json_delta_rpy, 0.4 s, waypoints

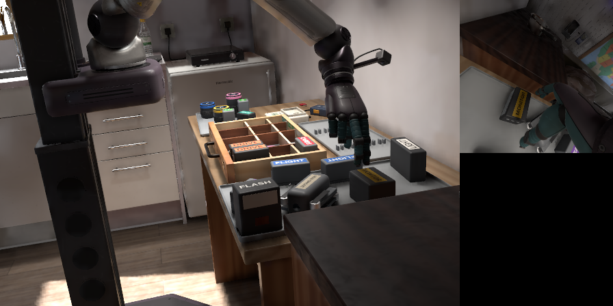R 494 -336 875, -1 0 -100, -21 -98 0, 95, tips 15 -8 124, 23 102 125, 7 102 125, -10 40 66, -21 38 59. Base. Camera 68 -1181 1195, 19 93 -31, 97 -23 -10

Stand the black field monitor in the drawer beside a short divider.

{"arm": {"position": {"x": 20.2, "y": -34.1, "z": -17.7}, "rotation": {"roll": -0.2, "pitch": -0.4, "yaw": 11.3}, "thumb": {"thumb_x": -0.1, "thumb_y": -0.1, "thumb_z": 0.2}, "index": {"index_x": -0.1, "index_y": 0.2, "index_z": 0.4}, "middle": {"middle_x": 0.0, "middle_y": -0.3, "middle_z": 0.0}, "ring": {"ring_x": 0.0, "ring_y": -0.2, "ring_z": -0.2}, "little": {"little_x": 0.2, "little_y": 0.1, "little_z": 0.4}}, "base": {"forward": 0.0, "left": 0.1, "turn_left": 0.0}}
